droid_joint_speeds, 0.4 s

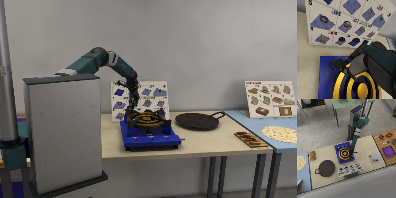R joints 60 60 58 42 7, 426 -584 957, -9 30 -95, 40 -86 -31, 0, tips 15 34 124, 16 54 125, 7 45 63. Torso joints 708. Base. Camera -970 248 1464, 79 -55 -26, -56 -83 3

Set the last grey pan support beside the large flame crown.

[-0.03, -0.02, 0.06, -0.04, 0.01, 1.00, 0.000, 0.000, 0.000, 0.000, 0.000, 0.000, 0.000, 0.000, 0.000, 0.000, 0.000, 0.000, 0.000]
